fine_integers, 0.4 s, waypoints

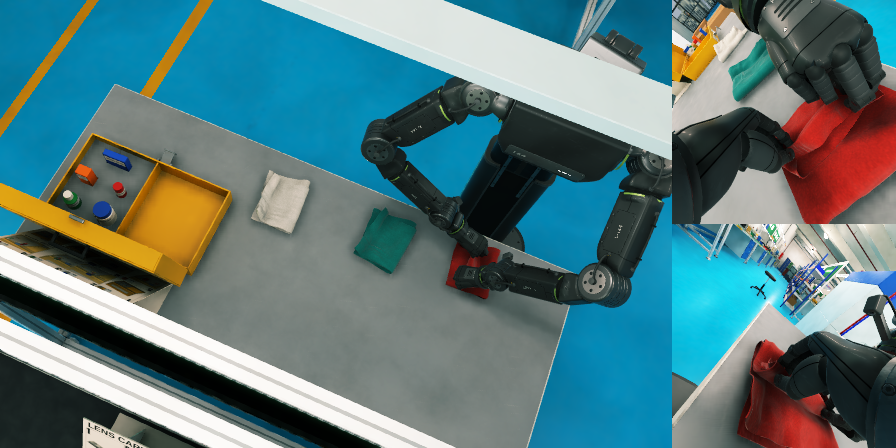R 215 -28 31, 3 26 -96, 10 96 26, 0, tips 13 37 102, 20 49 105, 5 48 104, -9 36 47, -18 35 42. L 320 -21 31, 0 20 -98, 2 98 20, 0, tips 15 -39 102, 19 -50 105, 4 -44 104, -9 -36 47, -18 -35 43. Base. Camera 1040 -245 1894, -36 -10 -93, -41 91 6
21466,-2788,3133,1689,30950,4173,0,1313,3697,10194,1967,4929,10465,499,4822,10421,-854,3633,4685,-1833,3502,4249,32018,-2133,3065,-371,-31259,-3081,0,1451,-3861,10229,1947,-4962,10538,419,-4416,10372,-895,-3602,4681,-1819,-3466,4285,0,0,0

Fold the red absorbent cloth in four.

21416,-2826,2991,1763,30892,4300,0,1495,5122,9533,1820,4066,10146,443,4050,10080,-864,3655,4675,-1776,3420,4303,32069,-2118,2941,-415,-31278,-3226,0,1553,-5276,9531,1768,-3858,10128,424,-3718,9988,-868,-3588,4678,-1780,-3463,4288,9,5,-1
